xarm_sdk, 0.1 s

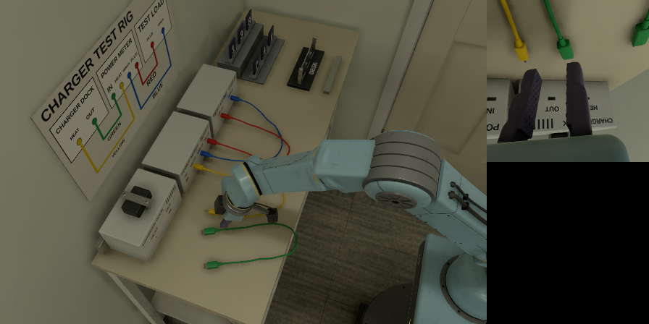R 659 70 65, 33 16 -93, -45 90 0, 26. Camera 427 465 967, 23 -52 -82, -93 -36 -3
arm.set_servo_cartesian([658.9, 70.3, 65.1, -179.9, 21.5, -153.5])
arm.set_gripper_position(305)

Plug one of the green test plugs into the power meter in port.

arm.set_servo_cartesian([668.4, 82.7, 53.0, -180.0, 23.9, -152.8])
